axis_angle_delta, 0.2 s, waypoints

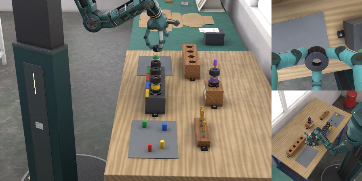R 276 -364 135, 0 0 -100, -97 23 0, 37, tips 0 -27 152, 23 13 152, -23 13 151. Base. Camera -1470 -1361 849, 76 49 -42, 54 -84 -1

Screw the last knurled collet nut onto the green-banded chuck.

position: -4.3 -2.1 1.9; rotation: -0.01 0.16 0.99 3.0; gripper: 2.2; thumb: 0.0 1.7 -0.8; index: -2.1 -1.2 -1.1; middle: 2.0 -1.2 -1.0
base: 0.0 0.0 0.0
